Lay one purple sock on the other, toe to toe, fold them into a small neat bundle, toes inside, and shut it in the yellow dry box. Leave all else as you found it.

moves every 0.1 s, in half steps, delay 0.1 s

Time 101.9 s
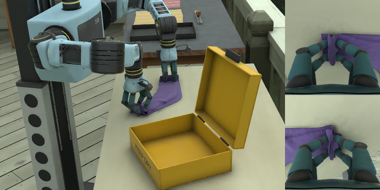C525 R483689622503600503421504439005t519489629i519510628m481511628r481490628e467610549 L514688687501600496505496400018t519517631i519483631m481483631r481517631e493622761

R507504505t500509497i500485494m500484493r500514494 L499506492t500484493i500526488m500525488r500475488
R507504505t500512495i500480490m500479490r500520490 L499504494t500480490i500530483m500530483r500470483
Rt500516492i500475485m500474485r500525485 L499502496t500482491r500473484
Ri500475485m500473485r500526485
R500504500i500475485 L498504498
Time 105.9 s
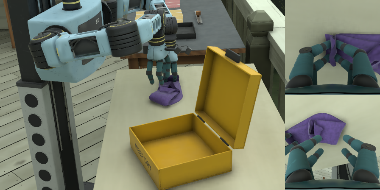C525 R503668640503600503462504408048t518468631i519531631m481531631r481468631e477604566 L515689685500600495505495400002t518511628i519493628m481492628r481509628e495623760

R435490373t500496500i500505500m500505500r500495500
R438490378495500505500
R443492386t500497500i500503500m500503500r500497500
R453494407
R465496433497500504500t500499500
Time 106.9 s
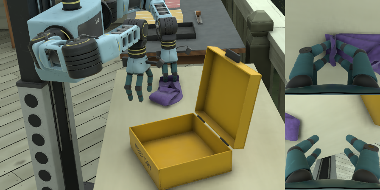C525 R486665605500600500462500408059t518462631i519537631m481537631r481463631e452606537 L515689685500600496505496400002t518511628i519493628m481492628r481509628e495623760

hold
hold
hold
R500500500
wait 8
L499492496500502500500
L498478489500504500500
L498456477500508500500i500525485
L498440465500510498500
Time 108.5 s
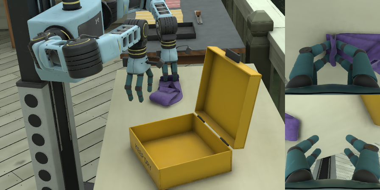C525 R486665605500600500462500408059t518462631i519537631m481537631r481463631e452606537 L515688685500600496504496400002t518511628i519493628m481492628r481509628e495622760

L498430453500514498500
R498500500500502500500t500499500i500501500m500501500r500499500 L495428444500518498500m500526484
R498500500500512500500e500492502 L493432434500522500500
R496500497500526500500t500494500i500506500m500506500r500494500 L493442426500526500500
R495500495500552500500t500494500i500507500m500507500r500493500 L488458419500530500500
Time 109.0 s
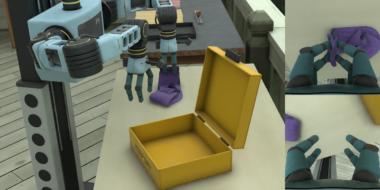C525 R486665605500600500460500408060t518461631i519538631m481538631r481462631e452605537 L515674675501600496494496400002t519511629i519494628m481492628r481509629e504619753

R495500495500578500500i500506500m500506500r500494500 L485474414500532498500
R493500493500602500500t500491500i500510500m500510500r500490500 L479496413500532498500e552490412
R493498493500616500500t500495500i500506500m500506500r500494500e489490496 L476516415498532498500
R493498491500624500500t500488500i500513500m500513500r500487500e489488496 L475538423498528500500
R493498493500626500500t500495500i500506500m500506500r500494500e489486496 L475552433498526500500t500484493i500522487m500523487r500476486
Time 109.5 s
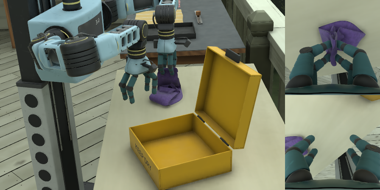C525 R486665604500600500417500444080t518451631i519548631m481548631r481452631e450604536 L512670658500600497472497404002t519511629i519494628m481492628r481509629e515617735

R493500493500624500500t500487500i500514500m500514500r500486500e489488496 L478556450498520500500t500487494i500518490m500519490r500480489
R493500493500618500500t500494500i500506500m500506500r500494500e489490496 L482550464498516498500t500489496i500516492m500517492r500482491
R495500493500600500500t500490500i500511500m500511500r500489500 L489534480t500494498i500509496m500510496r500489495
R497500495500578500500 L492518488t500503500i500496500m500498500r500501500
R498500500500548500500 L494508489t500521502i500476503m500477502r500522502
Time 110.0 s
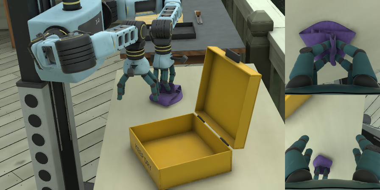C525 R485665602500600500403500526107t518438631i519561632m481561631r481439631e448601536 L508680647500600497459497409002t519511629i519493628m481492629r481509629e520620724

R498498500500524500500 L489504484t500527502i500469503m500470502r500529502
L482504466m500472501r500527501
L472502450t500510500i500486500m500486500r500514500
L464500437m500496500r500504500
R498500502 L463494433t500499500
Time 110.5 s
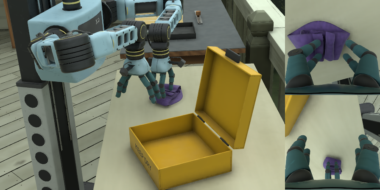C525 R485665602500600500411500546112t518434631i519567631m481567631r481433631e447601535 L505681642501600496458497409057t519537631i519464631m481464631r481536631e521621718

R501500506 L467474444
R506502513 L480452466t500501500i500499500m500499500r500501500
R518502536 L498432502498498500500
R532504560 L518424536498492500500t500506500i500494500m500494500r500506500
R548508588 L541434570500486502500r500506500
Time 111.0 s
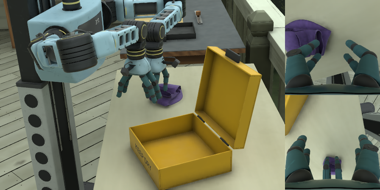C525 R486665603500600500411500546112t518434631i519567631m481567631r481433631e450601537 L500675632501600496458497409058t519537631i519463631m481463631r481537631e522619707

R560510608500500500500 L557450593502480502500t500505500i500494500m500494500
R566512619e599494605 L566466609504474503500t500508500i500492500m500492500r500508500
R570512624 L569476618504472501500t500505500i500494500m500494500r500506500
R570512624 L570482622504470501500t500510500i500489500m500489500r500511500
R568512622 L570484622504470501500t500505500i500494500m500494500r500506500
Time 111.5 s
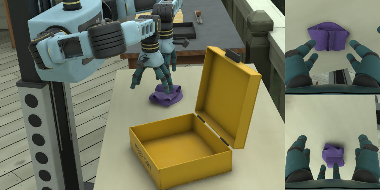C525 R498667624499600499411499546112t518434631i519567631m481567631r481433631e469599555 L512665650500600496472497404076t519547631i519454631m481454631r481545631e519615727

R562510610 L572484622504468501500t500511500i500488500m500488500r500512500
R553510594 L572484620506468501500t499505500i500494500m500494500r500506500
R537506567 L569484616506470501500t499512500i500488500m500488500r500513500
R521504542 L564484609504472501500t500506500i500494500m500494500r500506500
R511500518 L550488586504478499500t500508500i500492500m500492500r500508500
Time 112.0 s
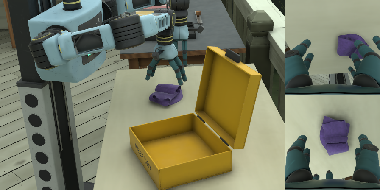C525 R510670646499600499411499546112t518434631i519567631m481567631r481434631e480602577 L527662675500600498493498400100t518558632i519442631m481442631r481558631e507616748

L536490563504484499500
L520494538
hold
hold
hold
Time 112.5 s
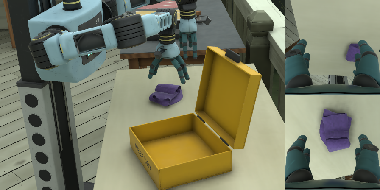C525 R512670648500600500411500546112t518434631i519567631m481567631r481434631e481603579 L534660687500600500504500400112t519566631i519434631m481434631r481566631e501617755

hold
L498500500500498500500
hold
hold
R494508501
R489520502
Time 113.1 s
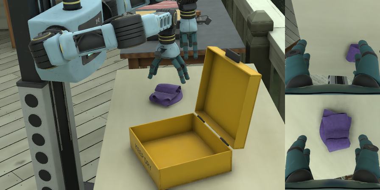C525 R512670648500600500411500546112t518434631i519567631m481567631r481434631e481603579 L534660688500600500505500400112t519566631i519434631m481434631r481566631e501617755

R487536506
R485548505
R487556504
R491560503
R494558501 L496498497
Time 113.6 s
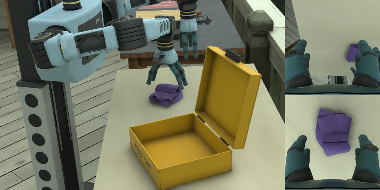C525 R510679649500600500411500546112t518434631i519567631m481567631r481434631e482607580 L534660688500600500505500400112t519566631i519434631m481434631r481566631e501617755

R496552499
R496540499
R498528500
hold
hold
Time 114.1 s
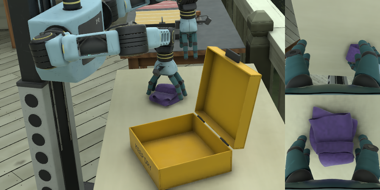C525 R510687650500600500411500546112t518434631i519567631m481567631r481434631e483611581 L534660688500600500505500400112t519566631i519434631m481434631r481566631e501617755

hold
Rt500506500i500493500m500494500r500506500
Rt500512500i500487500m500488500r500512500
hold
Rt500510499i500490499m500490499r500510499
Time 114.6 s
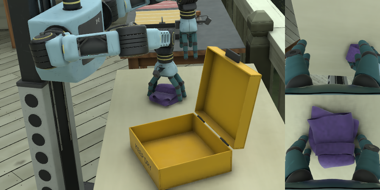C525 R510688650500600500411500546105t518440632i519561632m481562632r481438632e483611581 L534660688500600500505500400112t519566631i519434631m481434631r481566631e501617755

Ri500491499m500490499r500510499
Rt500509500i500487501m500486501r500513501
R496500497t500520500i500471499m500470499r500530499
Rt500527498i500462495m500462495r500538495
Rt500526496i500465492m500465492r500535492
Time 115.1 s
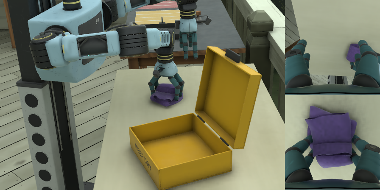C525 R510688650500600500411500546070t518456631i519542632m481542632r481457632e483611581 L534660688500600500505500400112t519566631i519434631m481434631r481566631e501617755

Rt500529492i500465486m500466486r500535486
R498498500t500520495i500480492m500480492r500520492
R498492500t500509499i500494499m500492498r500509498
R498484500t500503501i500501502m500496500r500504500
R498466500t500501501i500502502m500499501r500502501
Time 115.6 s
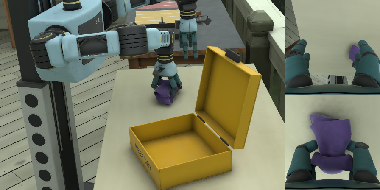C525 R510688650500600500411500546007t518485628i519509626m481513627r481487627e483611581 L534660688500600500505500400112t519566631i519434631m481434631r481566631e501617755

R498444500t500501501i500503502m500499501r500501501
R498420500t500500501i500503502m500500501r500500501
R498400500t500499501i500503502m500501501r500499501
R496390497
R496392497i500502501m500501501r500499501
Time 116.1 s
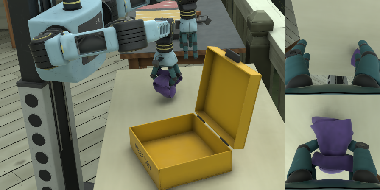C525 R510676650500600500411500546014t518485630i519515630m481516630r481484630e482605580 L534660688500600500505500400112t519566631i519434631m481434631r481566631e501617755

R496410499
R498434500
R498462500i500501500
Rm500500501r500499500
Rt500499501
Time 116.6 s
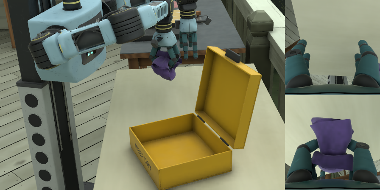C525 R510659650500600500411500546017t518484630i519517631m481518631r481482631e480598579 L534660688500600500505500400112t519566631i519434631m481434631r481566631e501617755

hold
Rm500500499
Rt500501500r500501500
hold
hold
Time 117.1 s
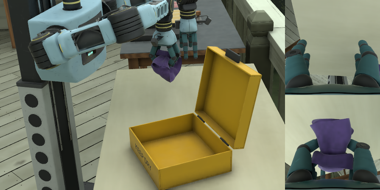C525 R510658650500600500411500546019t518483631i519518631m481518631r481481631e480598579 L534660688500600500505500400112t519566631i519434631m481434631r481566631e501617755

hold
Rm500499500
hold
R498498498
R498498486500498500500
R498498467500494500500
R497500435500486500500
R498502404500478500500
R499502380500474500500
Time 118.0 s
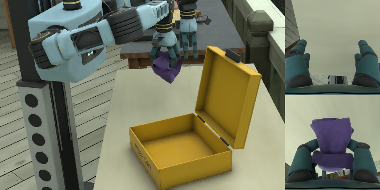C525 R510658645500600500410500543018t518483631i519518631m481518631r481482631e478598575 L534660688500600500505500400112t519566631i519434631m481434631r481566631e501617755

R499502366500470500500
R498502360500470502500
R498502358498468502500
R498502358498468502500e432512411
R499502356498468500500
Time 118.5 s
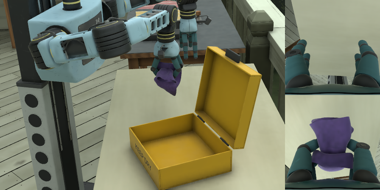C525 R510659619500600501403500523018t518484631i519518631m481518631r481482631e469601554 L534660688500600500505500400112t519566631i519434631m481434631r481566631e501617755

R499502356498468500500
R499502356498468500500
R499502356498468502500
R499502356498468502500
R500504358498468500500
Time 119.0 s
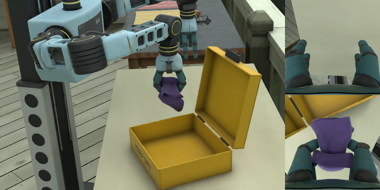C525 R511660589500600501400500501018t518484631i519518631m481518631r481482631e453605538 L534660688500600500505500400112t519566631i519434631m481434631r481566631e501617755

R498504358498468500500
R501502356498468500500
R500504360498470500500e455508480
R500514372498472500500
R499530392498476500500
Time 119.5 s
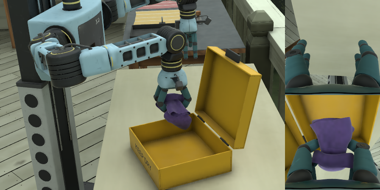C525 R511660560500600501402500478018t518484631i519518631m481518631r481482631e441609530 L534660687500600500505500400112t519566631i519434631m481434631r481566631e501617755

R497554422498484500500
R498576453498490500500
R498590477
R499592492
R498582500
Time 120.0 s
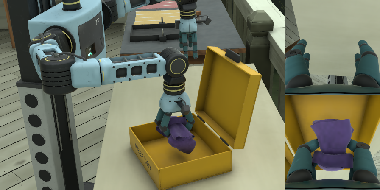C525 R511672544499600500406499467018t518484631i519518631m481518631r481482631e437613529 L534660687500600500505500400112t519566631i519434631m481434631r481566631e501617755

R498568502
R498548502
R498534500
Rt500494501i500505501m500505501r500495501
Rt500496500i500503500m500503500r500498500
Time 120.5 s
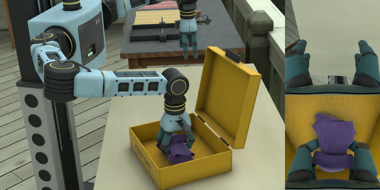C525 R512686544499600500406500466018t518484631i519518631m481518631r481482631e438617529 L534660687500600500505500400112t519566631i519434631m481434631r481566631e501617755

R500498502t500484500i500515500m500515500r500485500
R500492502t500474500i500526500m500526500r500474500
R500480502t500465500i500536500m500536500r500464500
R498466502
R498442500t500485499
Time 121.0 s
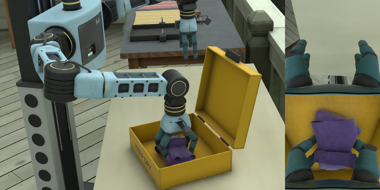C525 R512686544500600500406500467067t518457632i519540632m481541632r481459632e438618529 L534660687500600500505500400112t519566631i519434631m481434631r481566631e501617755

R498422500m500507499
R498408500e496468501
R498404502
R498416502
R498434502
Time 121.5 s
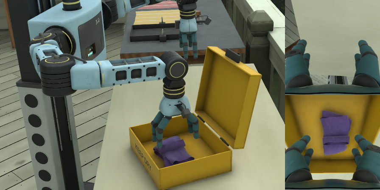C525 R512670544500600500406500467099t518443631i519558631m481558631r481442631e436613528 L534660687500600500505500400112t519566631i519434631m481434631r481566631e501617755

R498460502
hold
hold
hold
hold
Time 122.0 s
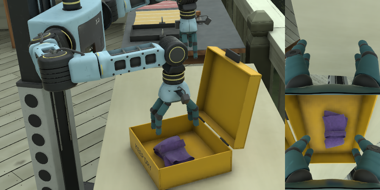C525 R511662544500600500406500467099t518443631i519558631m481558631r481442631e436610529 L534660687500600500505500400112t519566631i519434631m481434631r481566631e501617755

R497502504t500510500i500489500m500489500r500510500
R492508509500498500500t500511500i500488500m500488500r500511500
R489516516t500511500i500488500m500488500r500511500
R484522522500496500500t500511500i500488500m500488500r500510500
R481524525t500511500i500488500m500488500r500511500
R481526527500496500500t500511500i500488500m500488500r500511500
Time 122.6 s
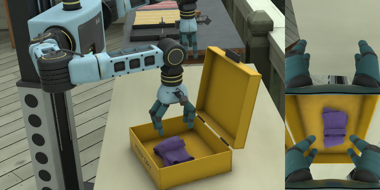C525 R510665547500600500406500465070t518457631i519543631m481543631r481455632e436611528 L534660687500600500505500400112t519566631i519434631m481434631r481566631e501617755

R481526527t500511500i500488500m500488500r500511500
R481526527500496500500t500505500i500495500m500495500r500511500
R481526529t500505500i500495500m500495500r500505500
R481526529502496500500t500503500i500497500m500497500r500505500
R481526529502496500500t500505499i500493499m500493499r500505499
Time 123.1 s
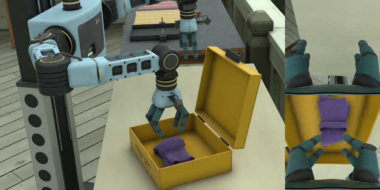C525 R506670552500600499407500463047t518469631i519532631m481532631r481468632e434613528 L534660687500600500505500400112t519566631i519434631m481434631r481566631e501617755

R483526526500496500500t500501500i500499500m500499500r500502500
R486530520i500499500m500499500r500501500
R489534514500498500500t500499500
R493536505
R498538498
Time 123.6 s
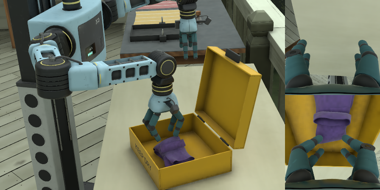C525 R504677557500600500408499461042t518471631i519529631m481529631r481471631e433615527 L534660687500600500505500400112t519566631i519434631m481434631r481566631e501617755

R502530488
R508522479
R512512466
R516506456
R519502447e504498501
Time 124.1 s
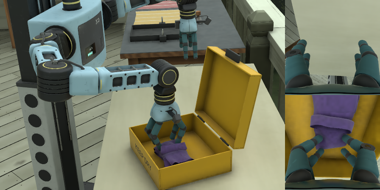C525 R505682553499600500408499461042t518471631i519529631m481529631r481471631e434617527 L534660687500600500505500400112t519566631i519434631m481434631r481566631e501617755

R522500441e511492504
R525500439e511496504 Le500494500
R525498439e513500504
R525496439e515500505
R522490441
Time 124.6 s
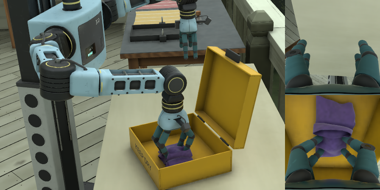C525 R510682541499600500408499461042t518471631i519529631m481529631r481471631e435616528 L534660688500600500505500400112t519566631i519434631m481434631r481566631e501616755

R518472452
R512450468t500494500i500507500m500506500r500494500
R501424494t500493500i500508500m500508500r500493500
R493408517t500495500i500506500m500506500r500495500
R487412528t500493500i500507500m500508500r500493500
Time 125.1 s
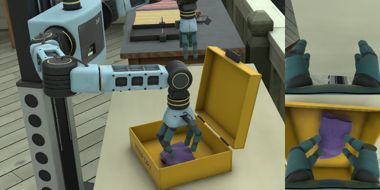C525 R513674533500600500408500461053t518465631i519534631m481534631r481466632e437614529 L534660687500600500505500400112t519566631i519434631m481434631r481566631e501616755

R487428528
R491456519
Rm500502500
R497492504
hold
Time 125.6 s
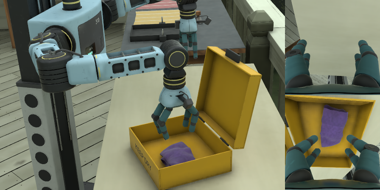C525 R512662537500600500408500461063t518460631i519539631m481540631r481461632e436611528 L534660687500600500505500400112t519566631i519434631m481434631r481566631e501616755

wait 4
R498498502
R497498504
hold
hold
hold
R503484507500500498500
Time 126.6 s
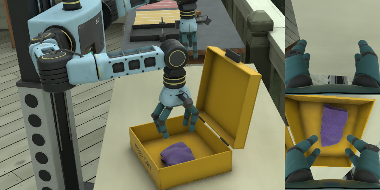C525 R512662538500600500408500461064t518460631i519540631m481540631r481461632e436611528 L534660687500600500505500400112t519566631i519434631m481434631r481566631e501616755

R508464512503502496500
R514434523503504492500
R521408532504506489500
R528386539505508485500e520458516
R534374540507508483500
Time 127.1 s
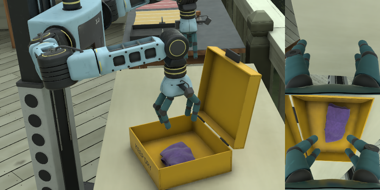C525 R514653541503600501407504463064t518460631i519540631m481540631r481461632e437608529 L534660687500600500505500400112t519566631i519434631m481434631r481566631e501616755

R542370538508506479500
R549370533511504473500
R556374530511502470500
R562380527512500468500
R574402529510500467500
